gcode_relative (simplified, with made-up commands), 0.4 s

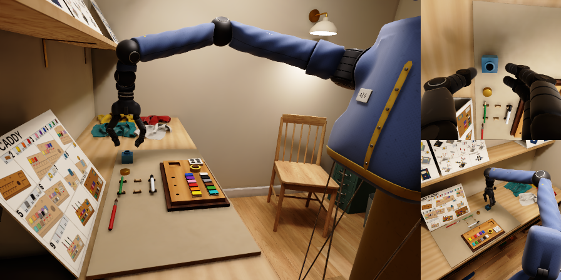R 934 -355 904, -1 0 -100, -99 -14 1, 57, tips 0 -40 177, 15 39 178, -15 39 178. Base. Camera 740 646 1237, -15 -94 -30, -99 13 8

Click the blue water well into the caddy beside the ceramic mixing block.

G91 G1 X0.2 Y-0.5 Z-2.2 A0.0 B0.0 C0.0 S56.7
